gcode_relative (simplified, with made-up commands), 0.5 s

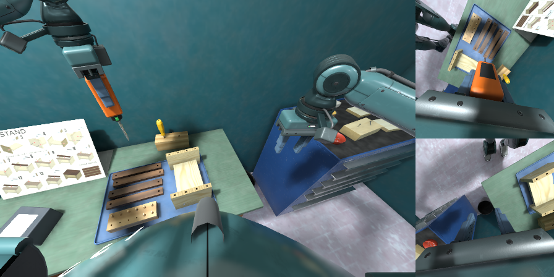R 378 -237 334, 1 0 -100, 0 100 0, 46. L 446 267 460, 0 1 -100, 83 56 0, 42. Base. Head 0 45. Camera 111 -1 644, 71 0 -71, 0 -100 0

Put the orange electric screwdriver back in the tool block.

T2 G91 G1 X0.0 Y0.0 Z0.0 A0.0 B0.0 C0.0 S31.8
M100 (base) 3.2 -4.9 -3.2
